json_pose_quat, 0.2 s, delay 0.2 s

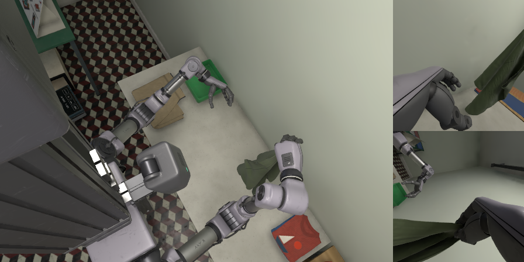R 613 -79 711, 74 25 -62, 3 91 40, 0, tips 11 43 124, 21 50 126, 5 54 127, -11 47 121, -28 48 109. L 607 273 400, -27 -78 -57, -93 36 -5, 68, tips 15 -6 124, 24 -88 126, 5 -88 125, -14 -88 121, -36 -87 110. Base. Camera 130 -190 1641, 23 30 -93, 87 -49 6
{"right": {"position": [0.613, -0.079, 0.711], "rotation": [0.394, 0.096, 0.896, 0.183], "gripper": 0.000, "thumb": [0.011, 0.043, 0.124], "index": [0.021, 0.050, 0.126], "middle": [0.005, 0.054, 0.127], "ring": [-0.011, 0.047, 0.121], "little": [-0.028, 0.048, 0.109]}, "left": {"position": [0.607, 0.273, 0.400], "rotation": [0.370, 0.492, -0.737, 0.280], "gripper": 0.068, "thumb": [0.015, -0.006, 0.124], "index": [0.024, -0.088, 0.126], "middle": [0.005, -0.088, 0.125], "ring": [-0.014, -0.088, 0.121], "little": [-0.036, -0.087, 0.110]}, "base": [0.000, 0.000, 0.000]}

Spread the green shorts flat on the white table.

{"right": {"thumb": [0.023, 0.088, 0.094], "index": [0.019, 0.022, 0.110], "middle": [0.005, 0.036, 0.117], "ring": [-0.011, 0.047, 0.122], "little": [-0.029, 0.049, 0.109]}, "left": {"position": [0.607, 0.273, 0.401], "gripper": 0.067, "index": [0.024, -0.088, 0.125], "middle": [0.005, -0.089, 0.126], "little": [-0.037, -0.088, 0.110]}}
